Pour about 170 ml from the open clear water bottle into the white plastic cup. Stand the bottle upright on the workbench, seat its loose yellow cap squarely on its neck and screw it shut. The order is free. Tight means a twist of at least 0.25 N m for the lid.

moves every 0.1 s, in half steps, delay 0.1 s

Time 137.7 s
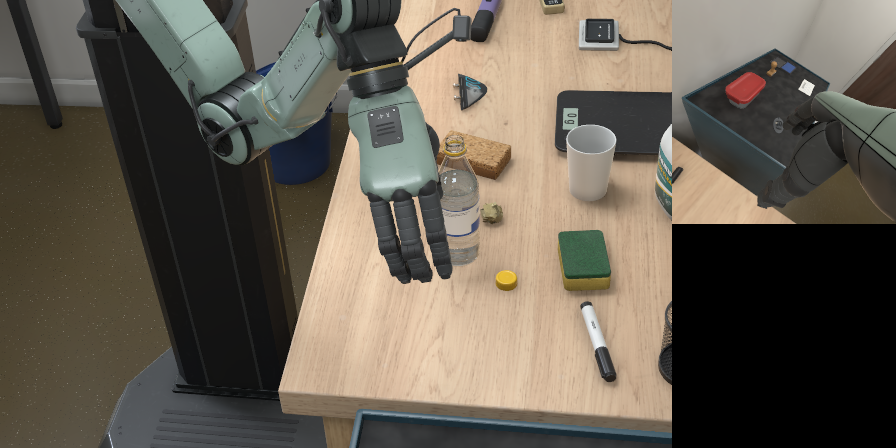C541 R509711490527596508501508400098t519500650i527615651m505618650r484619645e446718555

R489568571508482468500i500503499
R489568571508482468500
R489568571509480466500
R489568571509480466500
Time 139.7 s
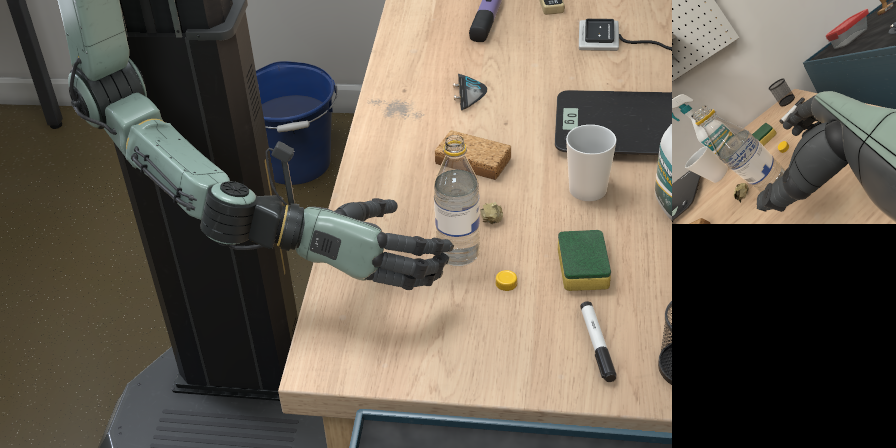C541 R505763549576539552557500418102t520496649i527616650m505617650r484618645e390736610

R535502526t500510500i500490500m500490500r500490500
R545504534t500505500i500494500m500495500r500495500
R551506539t500505500i500495500m500495500r500495500
R548506536t500504500m500499500r500496500
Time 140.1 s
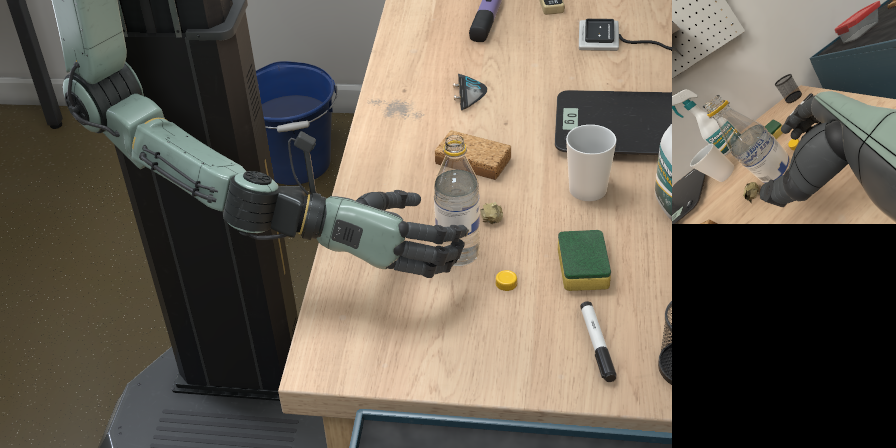C541 R514764556575539553557500418085t520504649i527607650m505609650r484609645e389736607

R539504529t500514500i500492500m500496500
R526502521t500502500i500499500m500498500
R516500513m500498500
R507500503
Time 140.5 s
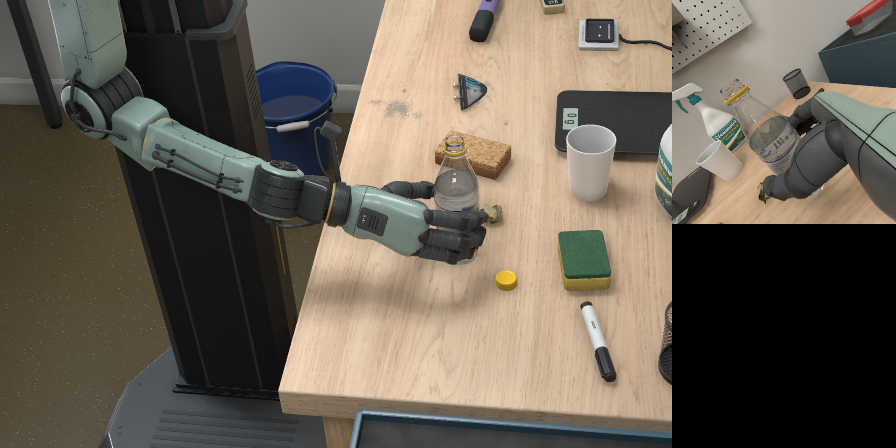C541 R521765561576539552557500418075t520510649i527603650m505605650r484606645e389736604

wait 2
Rt500502500i500498500m500498500r500498500
Rt500505500i500494500m500495500r500495500
Rm500495500r500495500
Rt500505500i500494500m500495500r500495500
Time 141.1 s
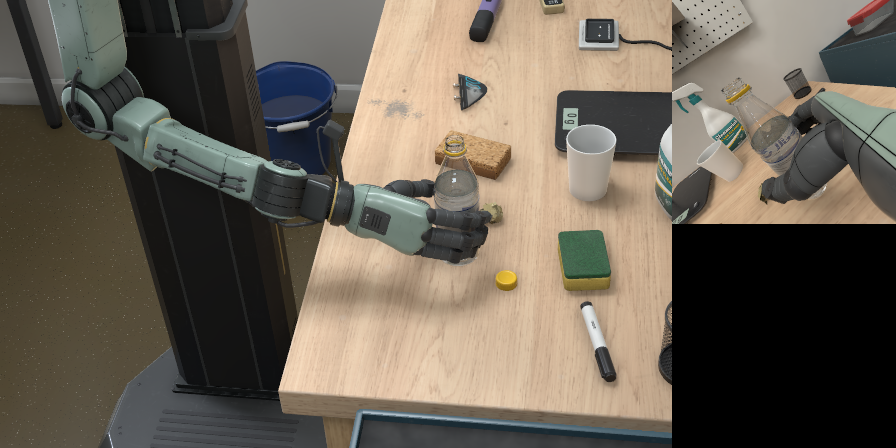C541 R521765561576539552557500418072t520511649i527601650m505602650r484603645e389736604

Rt500504500i500495500m500495500r500495500
Rt500504500i500495500m500495500r500495500
Rt500504500i500495500m500499500r500495500
Rt500504500i500495500r500495500
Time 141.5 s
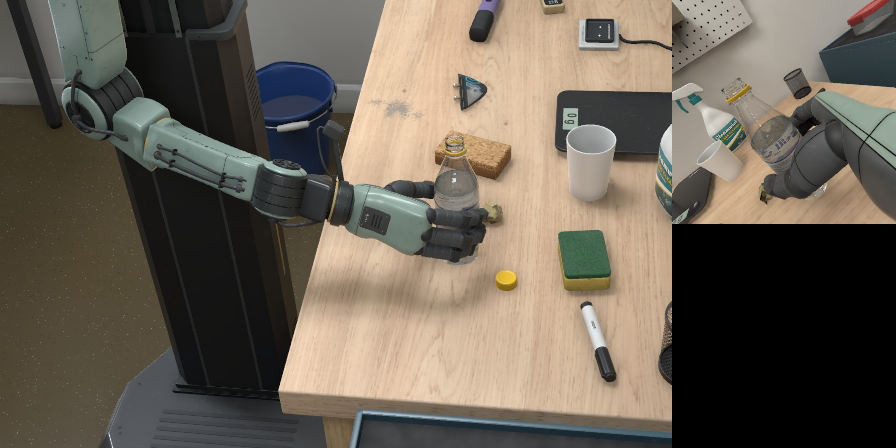C541 R521765561576539552557500418061t520516649i527594650m505597650r484597645e389736604

R499500502t500504500i500495500m500501500r500501500
Rt500504500i500501500r500501500
Rt500505500i500498500m500498500r500499500
Rt501516498i500490499m500494499
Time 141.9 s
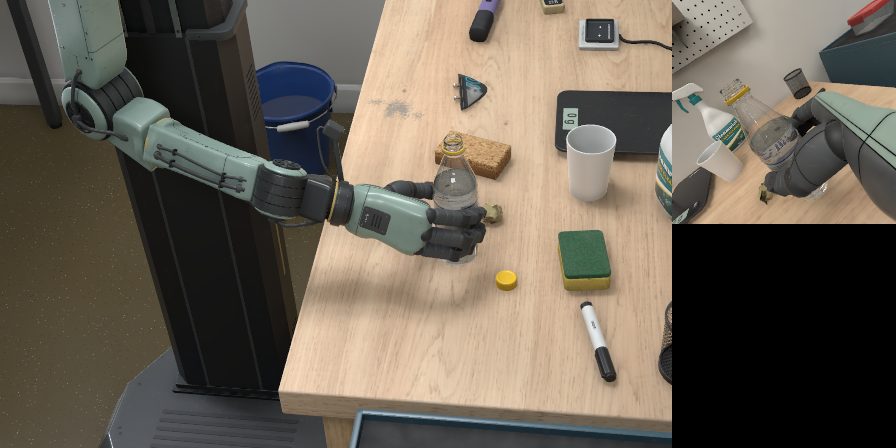C541 R521765561576539552557500418057t520519649i527593650m505598650r484597646e389736604

Rt502527494i500482497m500491498r500496499
Rt502530493i500481496m500491498r500495499
Rt502531492i499480496m500489498r500495499
Ri499480496r500495500
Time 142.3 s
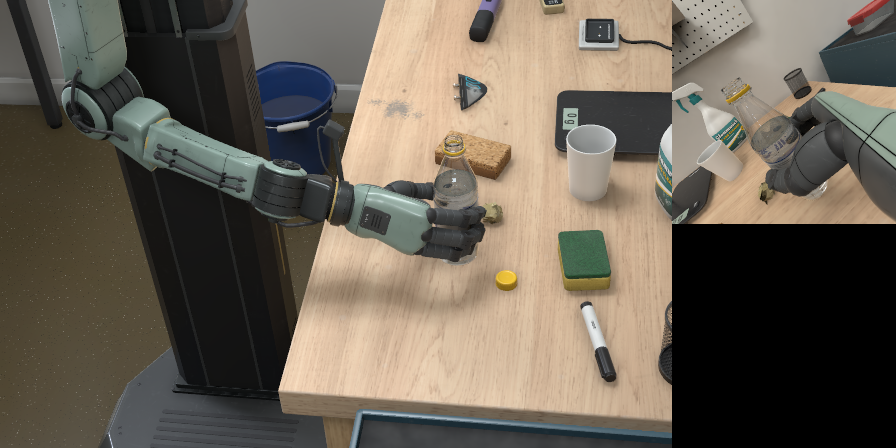C541 R521765561576539552557500418051t520523648i527590650m505595649r484595645e389736604

hold
hold
R498492499
R497482497
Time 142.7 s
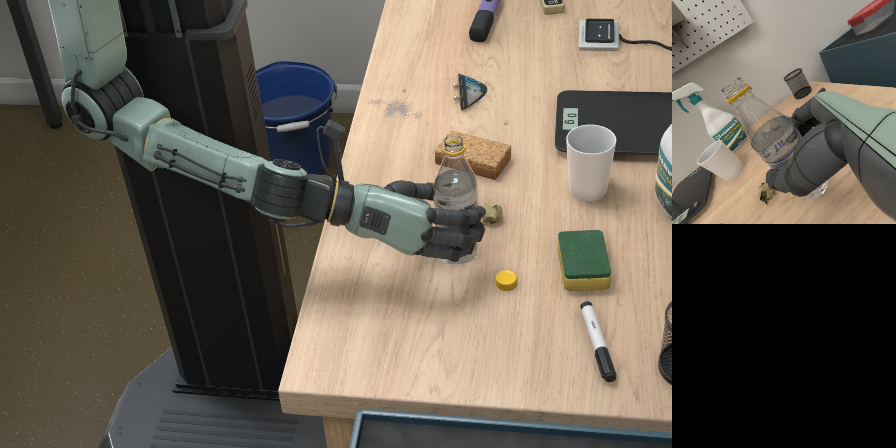C541 R521765561576539552557500418050t520523648i527590650m505594649r484594645e389736604

R498468496499500502500r501495499
R503462497496500505500
R514456499491498508500
R526456503486498511500
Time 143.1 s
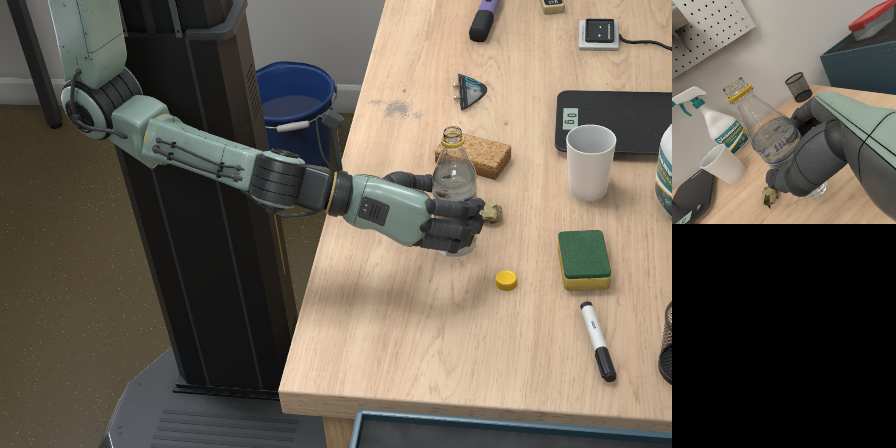C541 R521759560574542552557500418050t520522648i527590650m505594649r484594645e390736604

R542466506481498518500
R554476510478498521500
R564480513474496523500
R570486516471496526500
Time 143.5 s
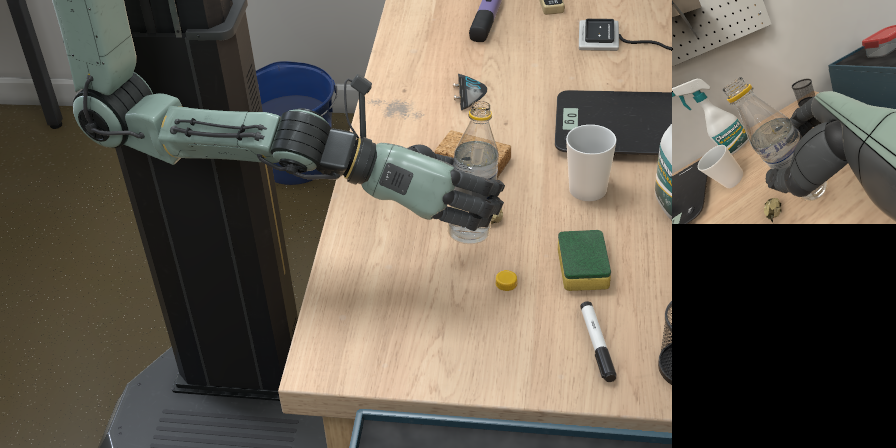C541 R531753562567559545559495419050t520522648i527590650m505594649r484594645e399737597

R571490514470498527500
R567492513470498527500
R555496511470498527500
R542502511470498527500
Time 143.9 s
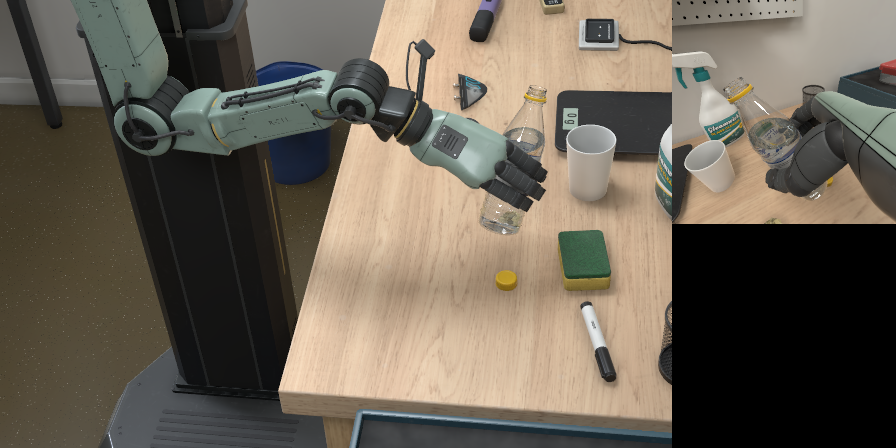C541 R546752564551580531562490422051t520522649i527590650m505594649r484594645e417736591

R528510510471498526500
R516516505471498526500
R507522503471500526500
R503522503473500524500
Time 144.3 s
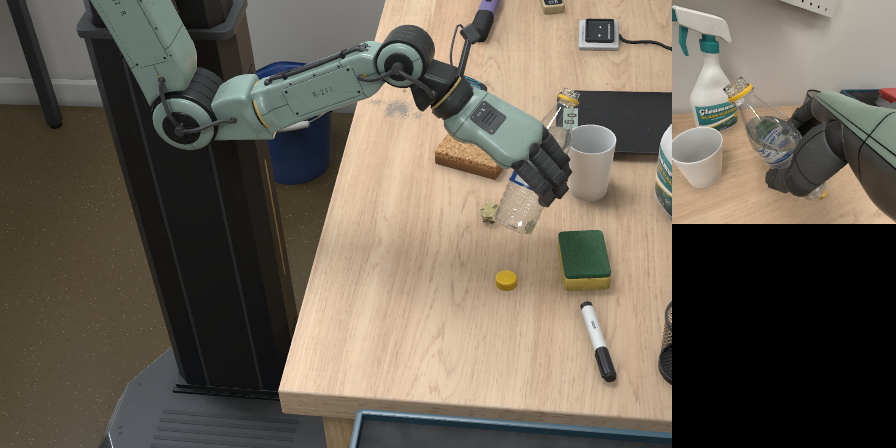C541 R550756565534593512565486425051t520522649i527590650m505594649r484593645e428734592

R502522504474500523500t500531492i500481496r500496500
R500520503475498521500
R500516503481498518500
R500514503486500514500
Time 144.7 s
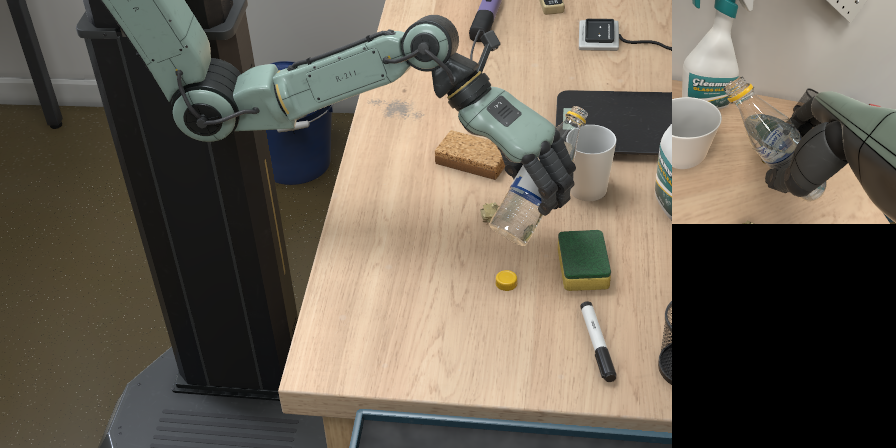C541 R550762565518598494568483429051t520522649i527589650m505594650r484593646e434732594

R500508503490500510500
R500502500492500507500
R499500502t502533492i500480496m500489498r500495499
hold
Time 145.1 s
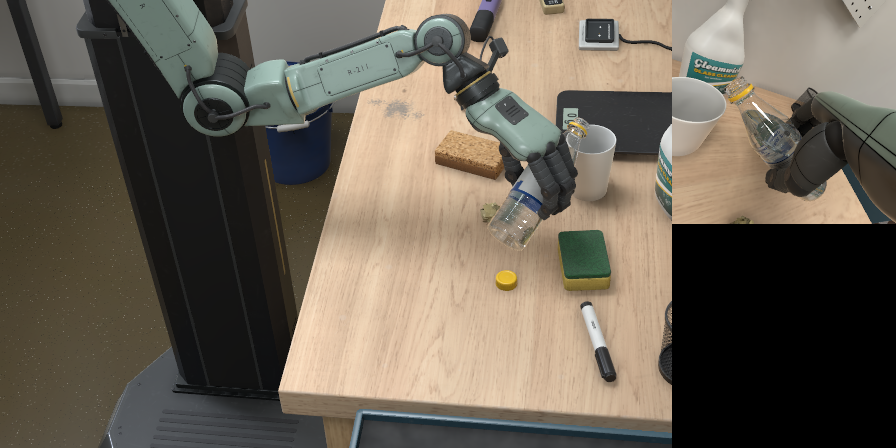C541 R550764565511598487569483430051t520522649i527589650m505594650r484593646e436731594

hold
hold
hold
R500496500499500502500
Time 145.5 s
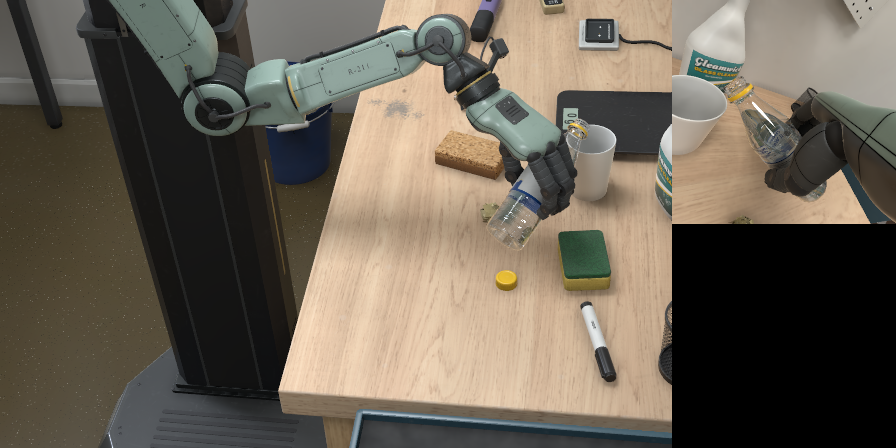C541 R550764565511598487569483430050t521522649i527589650m505593650r484592645e436731594

hold
hold
hold
hold
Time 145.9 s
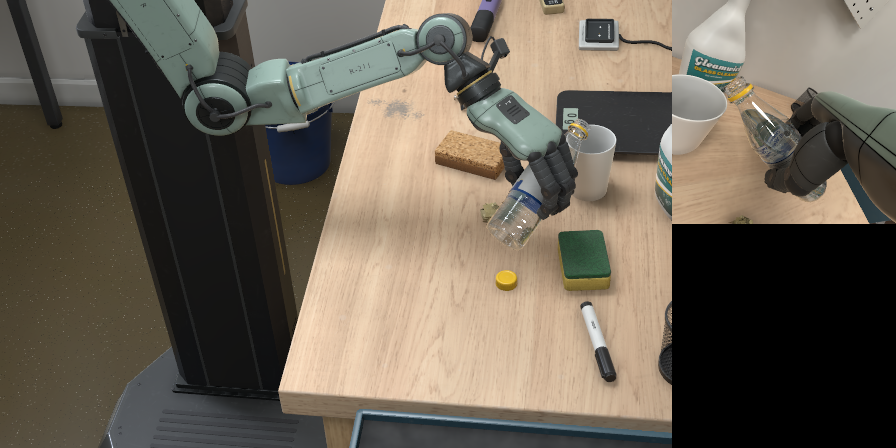C541 R550764565511598486569483430050t521522649i527589650m505593650r484592645e436731594

hold
hold
hold
hold
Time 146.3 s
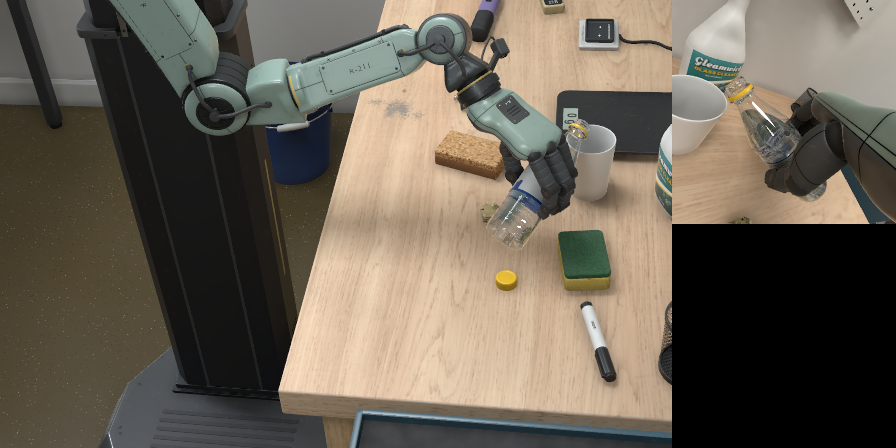C541 R550764565511598486569483430050t521522649i527589650m505593650r484592645e436731594

R499498507497500500500
R501500514495500503500
R501502511492500507500
R502502504491500508500
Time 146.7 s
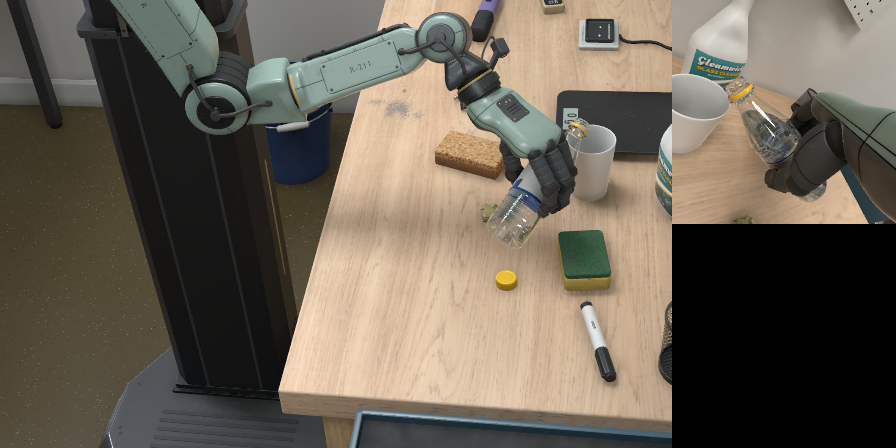C541 R550765566509598484569482430050t521522649i527589650m505593650r484592645e437731595

R499496502492500509500
R498488499491500508500
R498484499491500508500
R497484500491500508500
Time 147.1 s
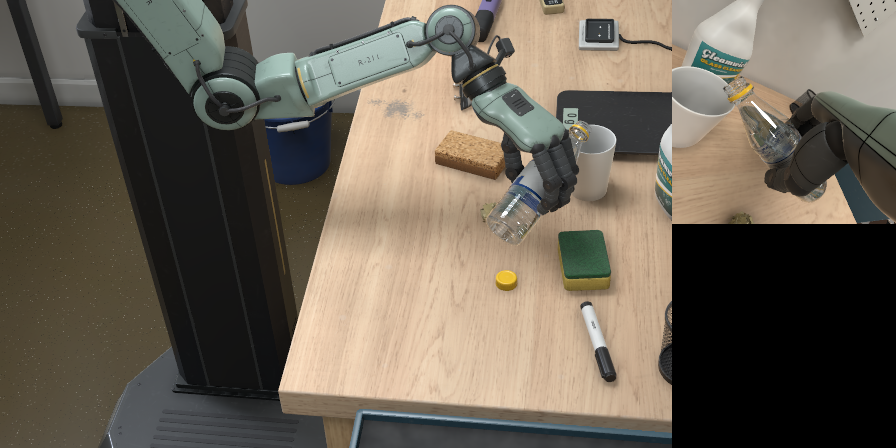C541 R550764566503597477570482431050t521522649i527589650m505593650r484592645e440730596

R499484502491500508500
R500486500491500508500
R500488500492500507500
R500490500495500506500
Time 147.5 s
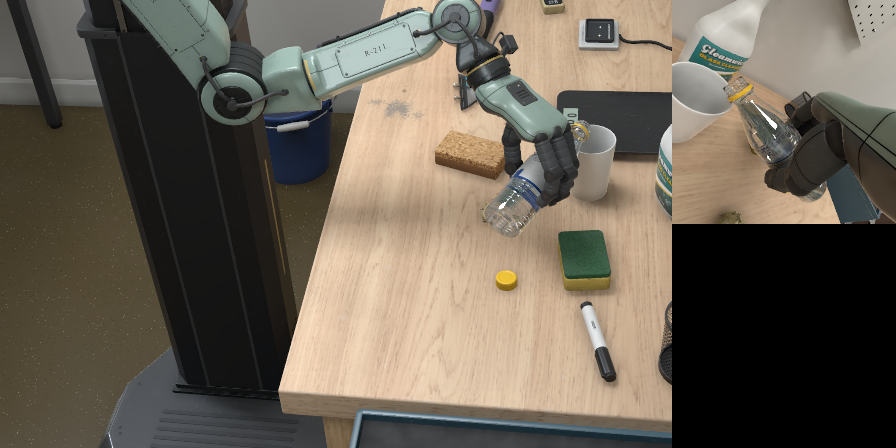C541 R550761566498596471571481433050t521522649i527589650m505593650r484592645e442728597

R499490502496500505500
R499488502495500503500
R500490500495500503500
R500492500496500505500
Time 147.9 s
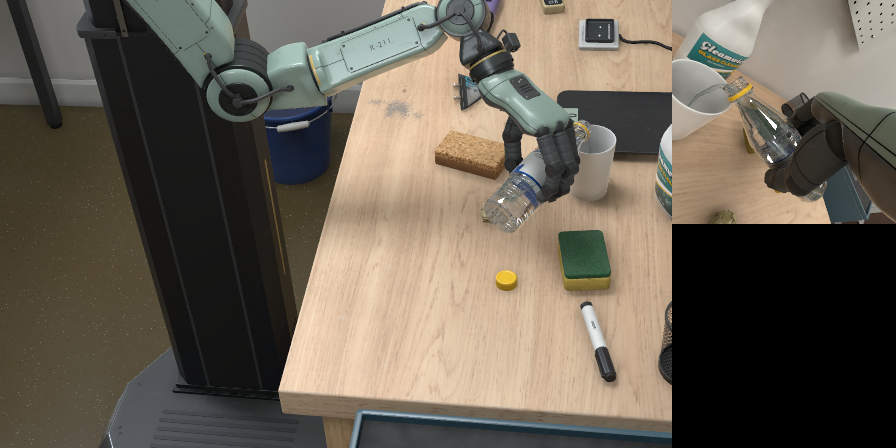C541 R550759566494594467572481433050t521522649i527589650m505593650r484592645e444728598

R499494502
R499494502499500502500
hold
hold
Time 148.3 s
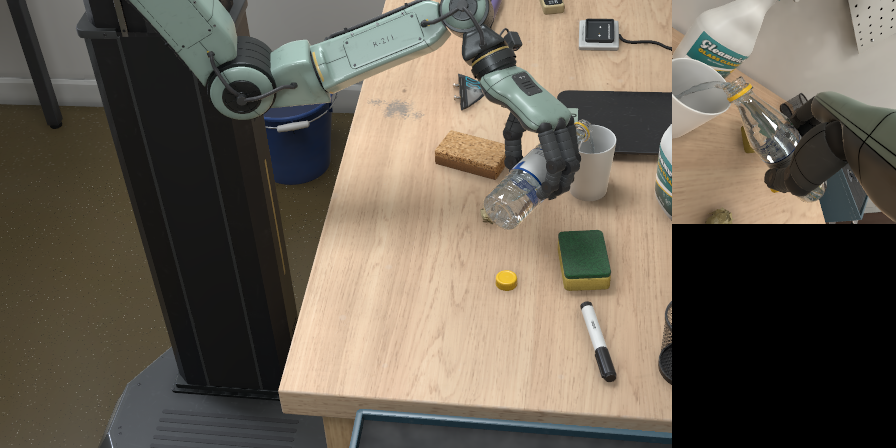C541 R550759566493594466572482433050t522522649i527589650m505593650r484592645e445727598

R500496500499500502500
hold
hold
R499496502497500500500
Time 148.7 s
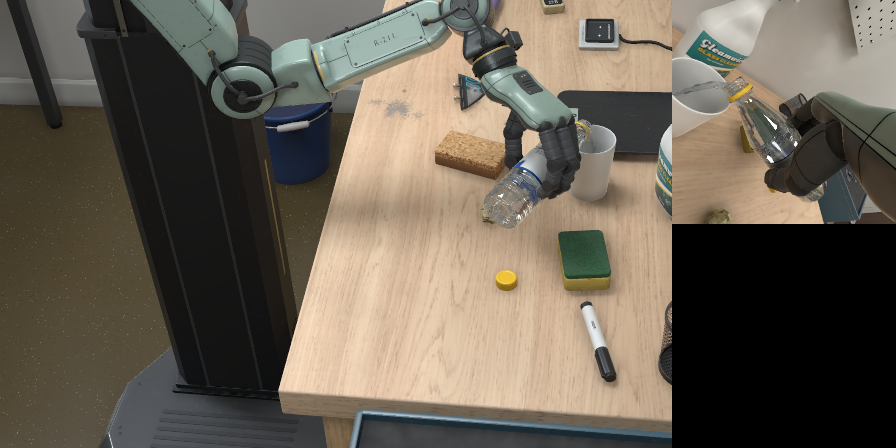C541 R550759566492593465572482433050t522522649i527589650m505593650r484592645e445727598

R499494502
hold
hold
R500496500499500502500
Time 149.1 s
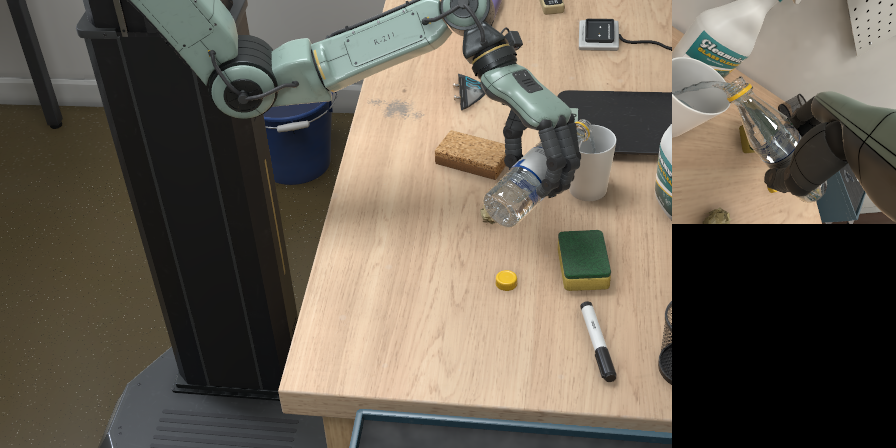C541 R550758566492593464572481434050t522522649i527589650m505593650r484592645e445727598

hold
hold
R499496502499500502500
hold
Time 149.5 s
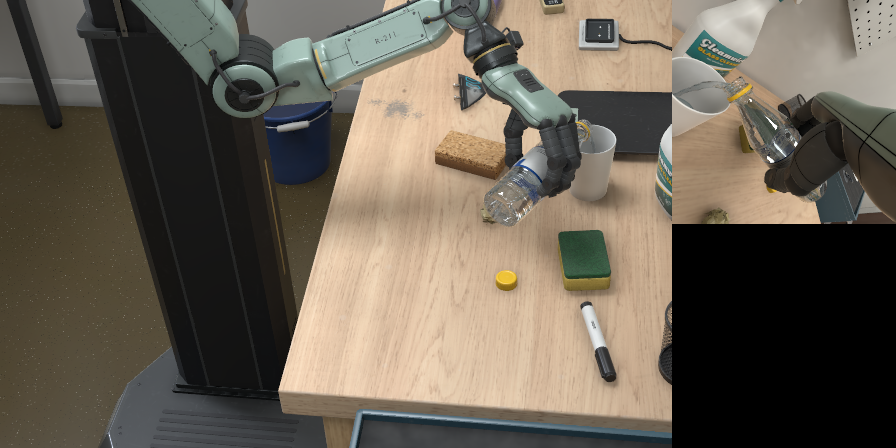C541 R550758566491593464573481434050t522522649i527589650m505593650r484592645e446727599

R500496500
R498496499499500502500
hold
R499496502
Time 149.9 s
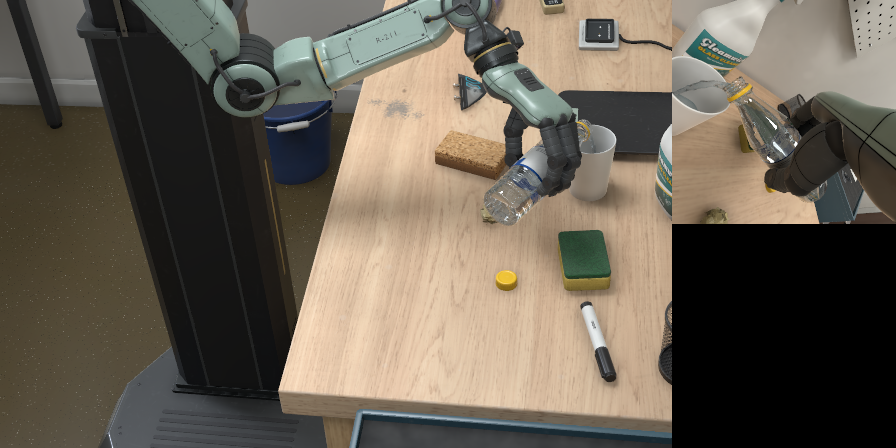C541 R550758566490592463573481434050t522522649i527589650m505593650r484592645e446727599

hold
R500494500499500502500
hold
hold
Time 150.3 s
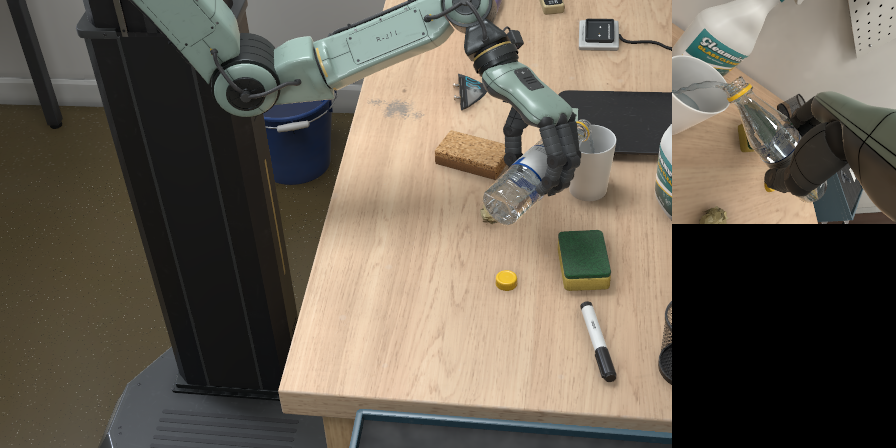C541 R550757566489592462573481434050t522522649i527589650m505593650r484592645e447726599

R499498502
hold
hold
hold
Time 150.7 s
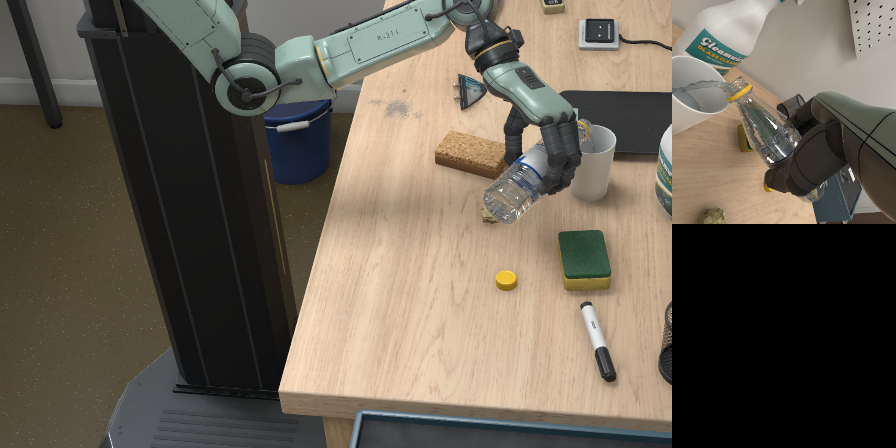C541 R550757566489592462573482434050t522522649i527589650m505593650r484592645e447727599

hold
hold
hold
hold
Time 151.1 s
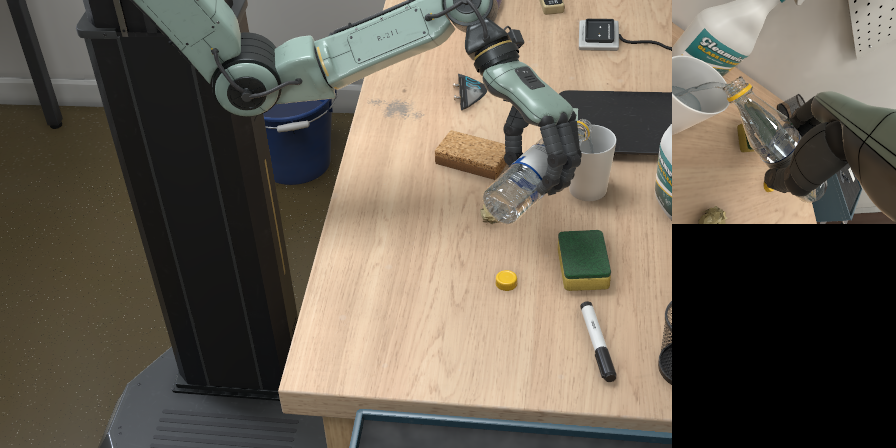C541 R550757566489592462573482434050t522522649i527589650m505593650r484592645e446727599

R500496500499500502500
hold
R502496501497500500500
R499496502
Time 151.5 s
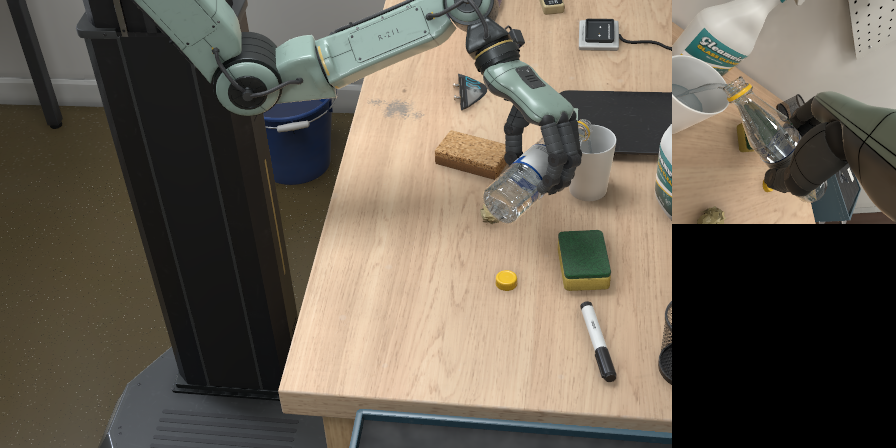C541 R550757566489592462573482434050t522522649i527589650m505593650r484592645e447726599

hold
R499496502499500502500
hold
hold
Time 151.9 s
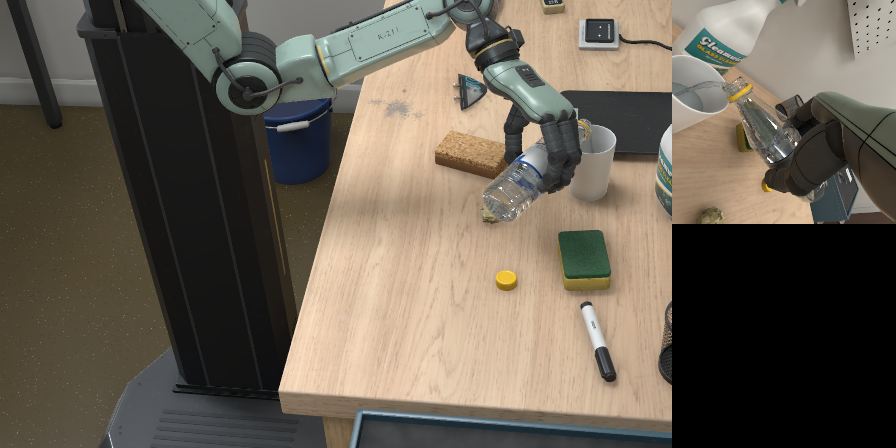C541 R550756566488591461573481434050t522522649i527589650m505593650r484592645e447726599

hold
R500496500499500502500
hold
hold
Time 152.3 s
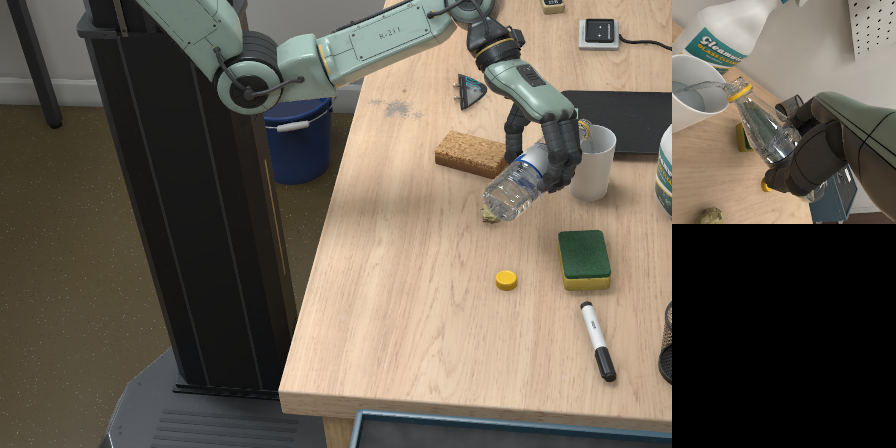C541 R550756566488591460573481435050t522522649i527589650m505593650r484592645e448726599

hold
hold
hold
hold
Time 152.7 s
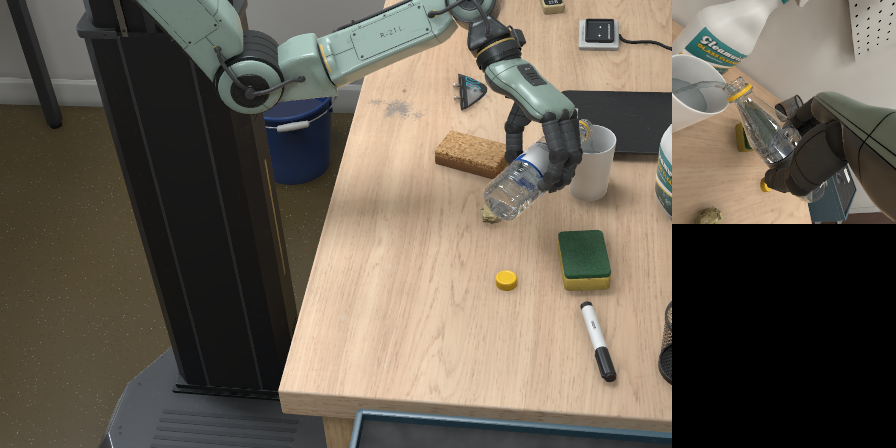C541 R550756566487591460573481435050t522522649i527589650m505593650r484592645e448726599

hold
R499496502499500502500
R499494502
R500494500499500502500
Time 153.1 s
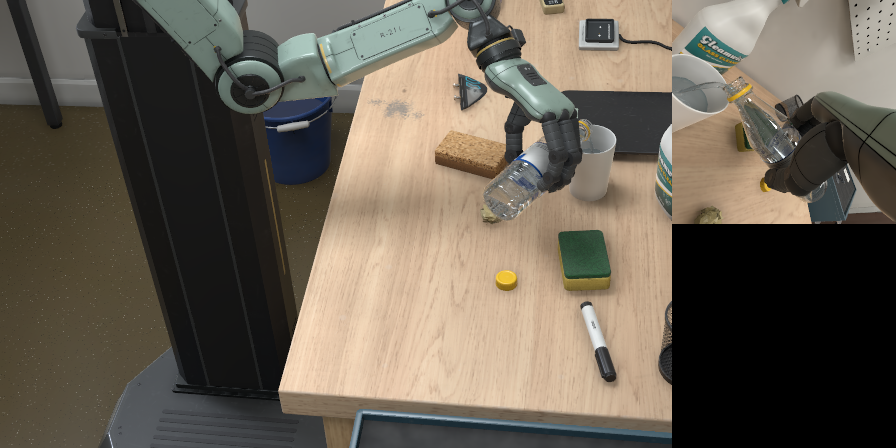C541 R550756566487590460573481435050t522522649i527589650m505593650r484592645e448726599

R500496500
R500498500499500502500
hold
R500496503
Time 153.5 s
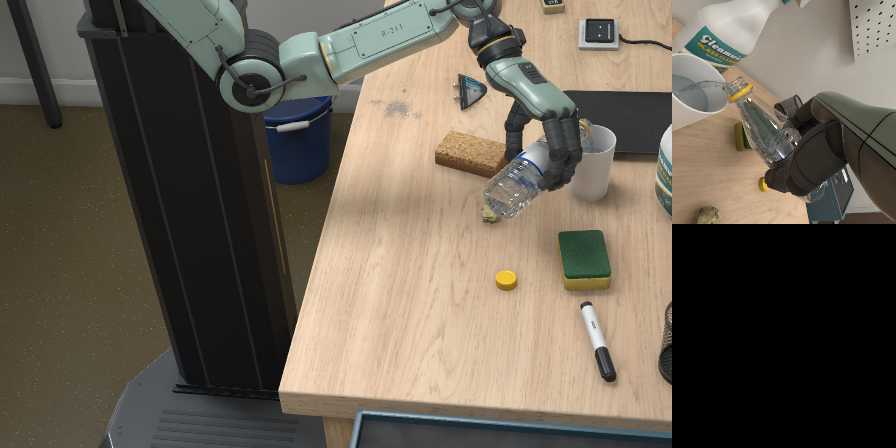C541 R550756566486590459574482435050t522522649i527589650m505593650r484592645e448726600

R499498502
R498504499504500495500
R498512499510500490500
R497522497517500485500
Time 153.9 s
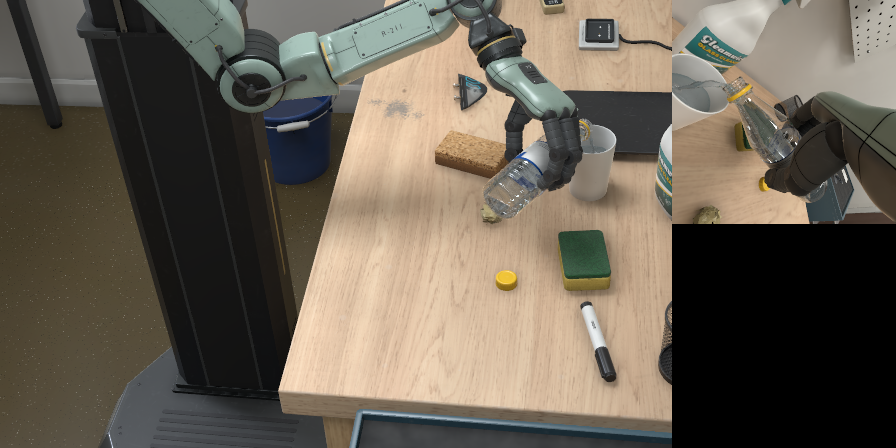C541 R550756566488591461573481434050t522522649i527589650m505593650r484592645e447726599

R497530497522500479500
R498530499527500473500
R499526502531500471500
R498502499531500471500
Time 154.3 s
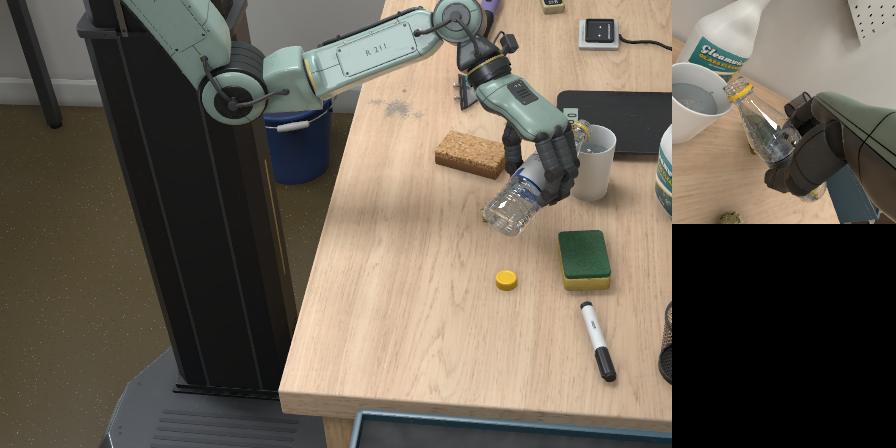C541 R550763566504597478570482431050t521522649i527589650m505593650r484592645e438730596

R495476496531500471500
R495462496534500468500
R494464495536500468500
R490466487535502467500
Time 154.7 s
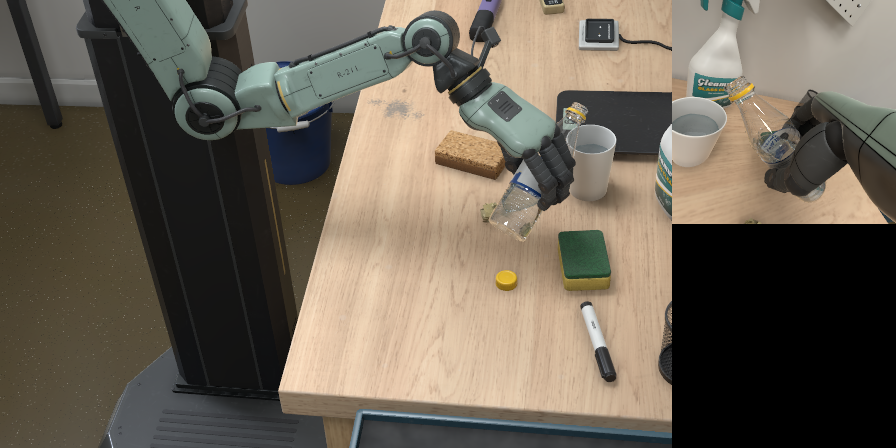C541 R551759567526596503566484427050t521522649i527589650m505593650r484592645e429733592

R483470473533506465500
R473478455529510467500
R461486437528514469500
R450496418525520469500
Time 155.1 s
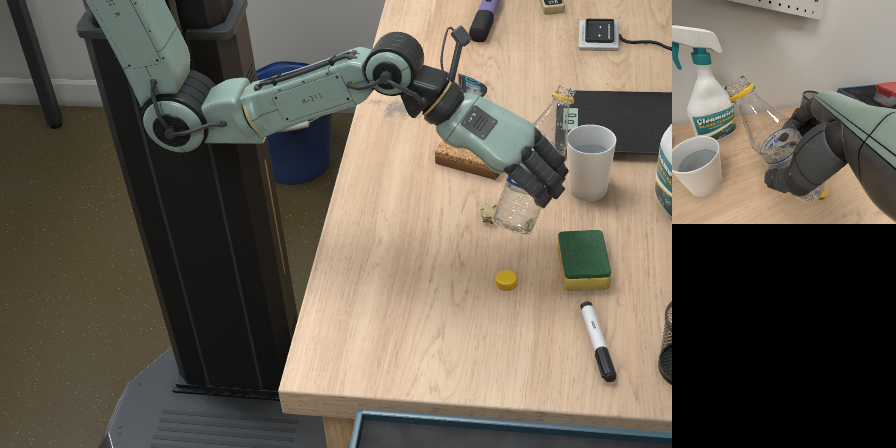C541 R547752560550583524559487420050t521522649i527589650m505593650r484592645e417736591

R442502404521524471500
R438508396518526471500
R436508394518526471500
R438510396518526471500
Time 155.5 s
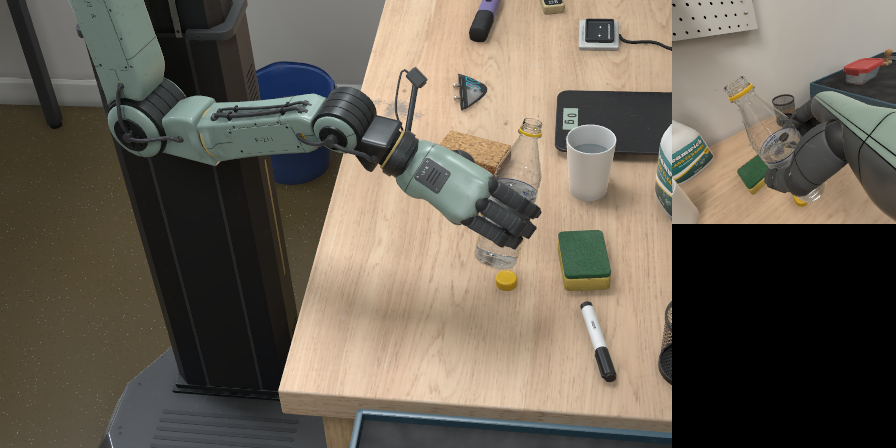C541 R536752539572565526541490409050t521522649i527589650m505593650r484592645e405737593

R441512401517526473500
R448520414516522477500
R459528430512518482500
R472530452509514489500
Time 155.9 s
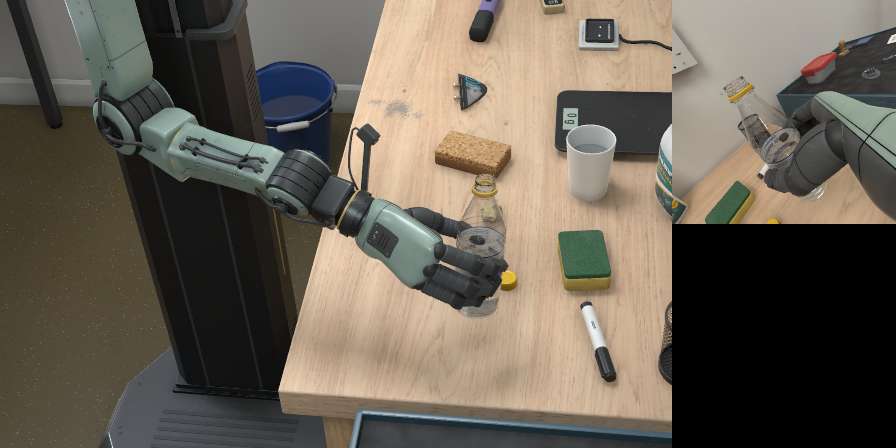C541 R524755518587546520524497403050t521522649i527589650m505593650r484592645e402737594

R483530471505508494500
R493524487503504497500
R500518497
hold
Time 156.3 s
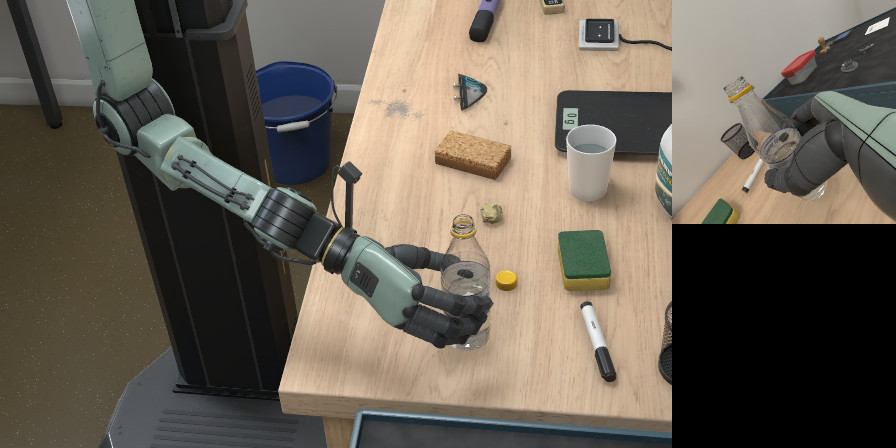C541 R521761512590540517519499402050t521522649i527589650m505593650r484592645e403737594

R499502502
hold
hold
R500498500
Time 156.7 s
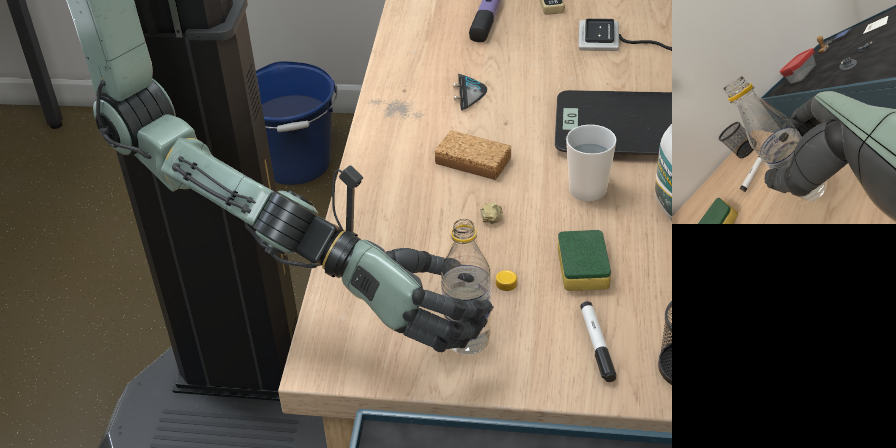C541 R521761512590541517519499402050t521522649i527589650m505593650r484592645e403737594

hold
hold
hold
R500504500
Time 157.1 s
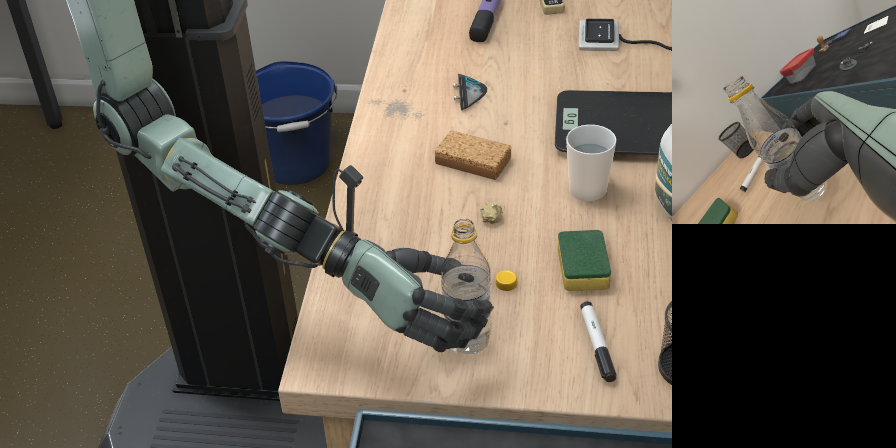C541 R521761512590541517519499402050t521522649i527589650m505593650r484592645e403737594

R500512500499500502500
R499514502
R499512502
R500508500
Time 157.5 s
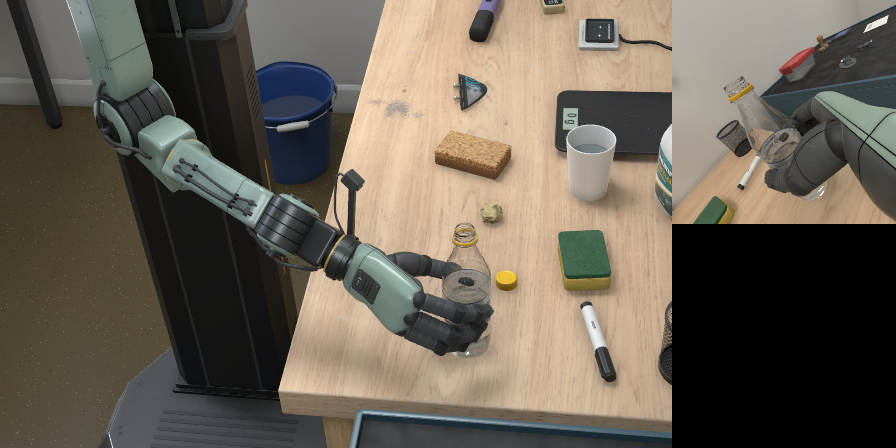C541 R521764513589542517519499402050t521522649i527589650m505593650r484592645e403737594

R500506500t501526494i500485497m501492498r500497500
Rt500509499i500495500m500497500r500499500
Rt500499500i500501500m500501500r500501500
hold
